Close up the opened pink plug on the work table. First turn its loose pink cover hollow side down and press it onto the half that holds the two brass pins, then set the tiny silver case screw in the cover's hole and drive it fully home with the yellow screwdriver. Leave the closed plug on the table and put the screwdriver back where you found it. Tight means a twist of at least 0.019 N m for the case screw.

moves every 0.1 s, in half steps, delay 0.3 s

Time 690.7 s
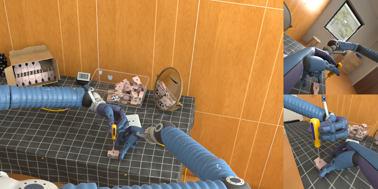C539 R491827565438577483474500596037t515504644i515578642m506535580r491531570e570743444 L485798564509502400400502491013t518473645i524445642m507446642r491471561e353765561

L493492497501478498500
L485496495500456500500
L478496494498438499500
L477494492499428497500
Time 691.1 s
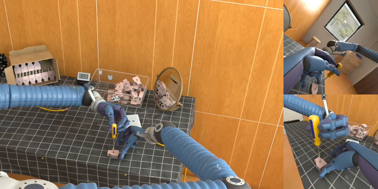C539 R491827565438577483474500596037t515504644i515578642m506535580r491531570e570743444 L485797564510502401401502490013t518473645i524445642m507446642r491471561e352764561

R498496499 L480496486500422500500
L481496484500420500500
L483496483498424499500
R499498497 L486500482498434499500
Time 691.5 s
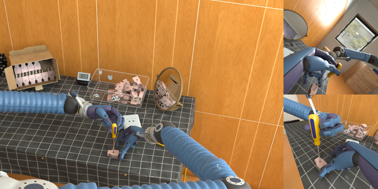C539 R491827565438577483474500596037t515504644i515578642m506535580r491531570e570743444 L485796563547502412412503453013t518473645i524445642m507446642r491471561e325770562

L490498484500440500500e483648395
L492498483501438498500e508644384
L493498481499428497500e531638378
L495494478500420496500e563638362
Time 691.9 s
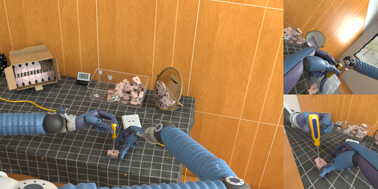C539 R491827565438577483474500596037t515504644i515578642m506535580r491531570e570744444 L484796562585502447447503415013t518473645i524445642m507446642r491471561e306793549

R498496499 L496496476500414496500e599638341
L500496476499414497500e625620338
L503496479499424497500e627586361
L502496486501442498500e607550400
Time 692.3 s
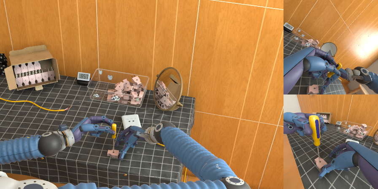C539 R491827565438577483474500596037t515504644i515578642m506535580r491531570e570743444 L483797562600502494494504400013t518473645i524445642m507446642r491471561e311821525

L502498492501468498500
L499500497
hold
L498500499
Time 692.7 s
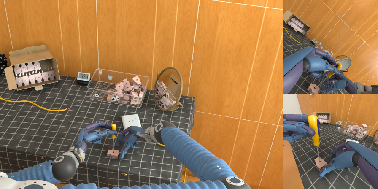C539 R491827565438577483474500596037t515504644i515578642m506535580r491531570e569744444 L483797560590502544544504410013t518473645i524445642m507446642r491471561e333839498

R498496499
hold
hold
hold
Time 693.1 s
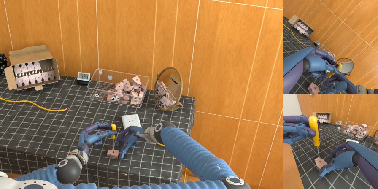C539 R491827565438577483474500596037t515504644i515578642m506535580r491531570e569743444 L483797561588501548548504412013t518473645i524445642m507446642r491471561e335840496

hold
hold
L495494502
hold
L497498501
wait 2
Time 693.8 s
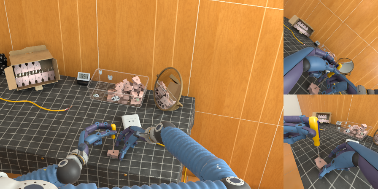C539 R491827565438577483474500596037t515504644i515578642m506535580r491531570e569744444 L483797561588501548548503412013t518473645i524445642m507446642r491471561e335840495

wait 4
L498498499
hold
L498500499
hold
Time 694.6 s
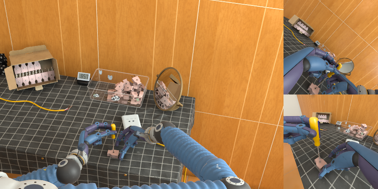C539 R491827565438577483474500596037t515504644i515578642m506535580r491531570e569744444 L483798561588501548548504412013t518473645i524445642m507446642r491471561e335840495

hold
L498498499
hold
hold
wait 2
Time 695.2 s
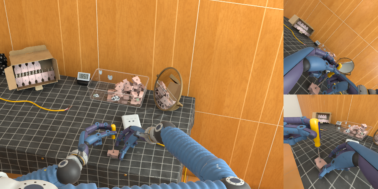C539 R491827565438577483474500596037t515504644i515578642m506535580r491531570e569744444 L483798561588501548548504412013t518473645i524445642m507446642r491471561e335840495

hold
L498500499
L498502499
L496504498
hold
L498506499
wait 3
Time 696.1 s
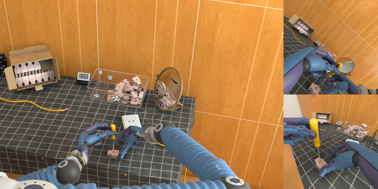C539 R491827565438577483474500596037t515504644i515578642m506535580r491531570e569744444 L482798561588501548548504412013t518473645i524445642m507446642r491471561e335840495

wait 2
L497504501498508499500
L496504503497518501500e466488530
R498496499 L494504504499524502500
L493504506500526500500
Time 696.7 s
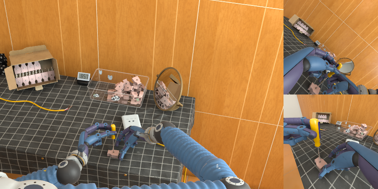C539 R491827565438577483474500596037t515504644i515578642m506535580r491531570e569744444 L483799561588500548548504412013t519473645i524445642m507446642r491471561e335840495

L496504505500526500500
L496504505499522502500e463478542
L496504503499514502500
hold
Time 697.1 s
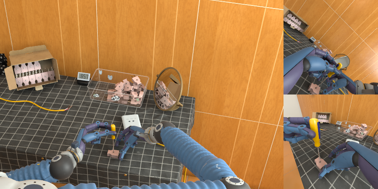C539 R491827565438577483474500596037t515504644i515578642m506535580r491531570e569744444 L482799561595500533533503406013t519473645i524445642m507446642r491471561e327837501

hold
hold
hold
hold
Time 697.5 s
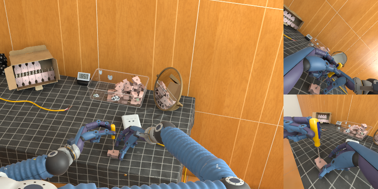C539 R491827565438577483474500596037t515504644i515578642m506535580r491531570e569744444 L482799562597501525525503403013t519473645i524445642m507446642r491471561e322834507

hold
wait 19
L500504500500508500500
L499504502499514502500
L496504503499518502500
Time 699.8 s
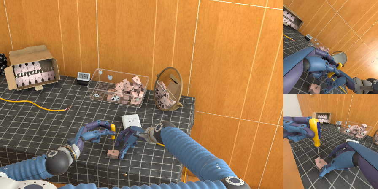C539 R491827565438577483474500596037t515504644i515578642m506535580r491531570e569744444 L482799562597501525525503403013t519473645i524445642m507446642r491471561e322834507

L496504503499516502500e481490513
L497504501500510500500
hold
hold
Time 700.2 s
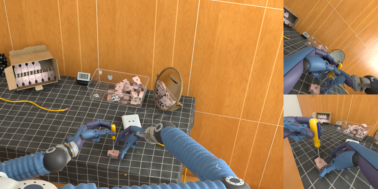C539 R491827565438577483474500596037t515504644i515578642m506535580r491531570e569744444 L482799562599501517517504401013t519473645i524445642m507446642r491471561e318832511

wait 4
L498504499
hold
hold
hold
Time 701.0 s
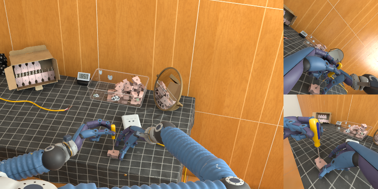C539 R491827565438577483474500596037t515504644i515578642m506535580r491531570e569744444 L482799562599501513513504401013t519473645i524445642m507446642r491471561e317832511

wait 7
L497504501499508502500e495496506
L498504504499514502500e488492512
L498504504499516502500
L496504503499516502500e486488516
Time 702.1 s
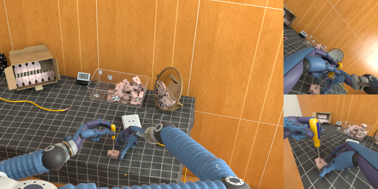C539 R491827565438577483474500596037t515504644i515578642m506535580r491531570e569744444 L482799562599501512512504401013t519473645i524445642m507446642r491471561e317832511

L497504501500512500500
hold
L498504499
hold
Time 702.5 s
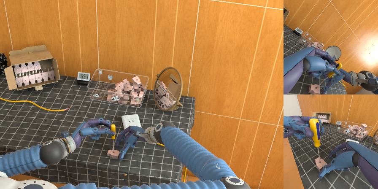C539 R491827565438577483474500596037t515504644i515578642m506535580r491531570e569744444 L482799562600501501501504400013t519473645i524445642m507446642r491471561e314829514

hold
hold
hold
hold
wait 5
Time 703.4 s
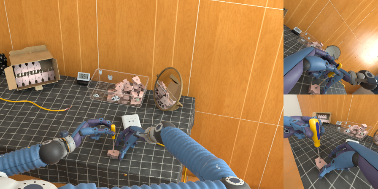C539 R491827565438577483474500596037t515504644i515578642m506535580r491531570e569744444 L482799562600501500500504400013t519473645i524445642m507446642r491471561e314829514

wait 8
L497506501499506502500
L499506502499514502500
L498506504499516502500
L498506504499516502500
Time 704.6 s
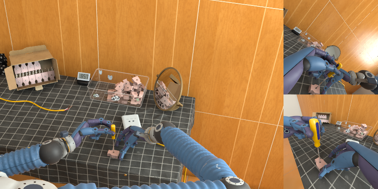C539 R491827565438577483474500596037t515504644i515578642m506535580r491531570e569744444 L482799562600501500500504400013t519473645i524445642m507446642r491471561e314829514

hold
hold
hold
hold
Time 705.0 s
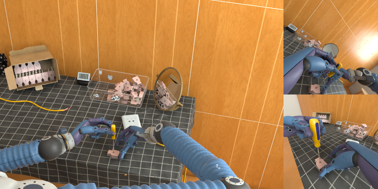C539 R491827565438577483474500596037t515504644i515578642m506535580r491531570e569744444 L483799562599501490490504401013t519473645i524445642m507446642r491471561e311824520

hold
hold
hold
hold
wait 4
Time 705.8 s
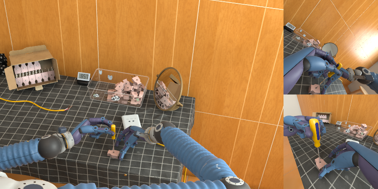C539 R491827565438577483474500596037t515504644i515578642m506535580r491531570e569744444 L482799562599501488488504401013t519473645i524445642m507446642r491471561e310823522

hold
hold
hold
hold
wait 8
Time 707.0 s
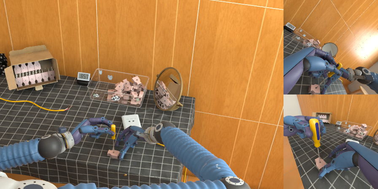C539 R491827565438577483474500596037t515504644i515578642m506535580r491531570e569744444 L482799562599501488488504401013t519473645i524445642m507446642r491471561e310823522

hold
hold
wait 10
L499508502500512500500
L500508504500524500500
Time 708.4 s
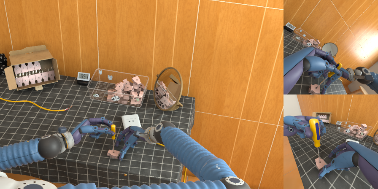C539 R491827565438577483474500596037t515504644i515578642m506535580r491531570e569744444 L482799562599501488488504401013t519473645i524445642m507446642r491471561e310823522

L498508508499530502500
L497506507499528502500
L496506505499518502500
Rt499501500
